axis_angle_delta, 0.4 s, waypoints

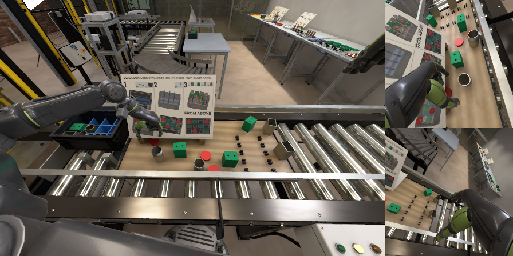R 404 -294 436, 0 0 -100, 100 0 0, 96, tips 15 -12 123, 21 106 124, 4 106 125, -13 107 122, -28 104 102. L 417 255 128, -22 12 -97, -52 82 22, 47, tips 15 -4 124, 15 -89 125, 6 -44 74, -10 -40 66, -21 -39 60. Base. Head 10 47. Camera 101 14 557, 67 12 -73, 17 -98 0

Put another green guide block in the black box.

right position: 0.0 -0.1 0.0; thumb: 0.0 0.0 0.0
left position: 1.5 -12.4 -3.7; rotation: -0.65 -0.07 -0.75 21.3; gripper: 4.6; thumb: -0.1 0.0 0.0; index: 0.0 0.0 0.0; middle: 0.0 0.0 0.0; ring: 0.0 0.0 -0.1; little: 0.0 0.0 0.0
base: 0.0 0.0 0.0
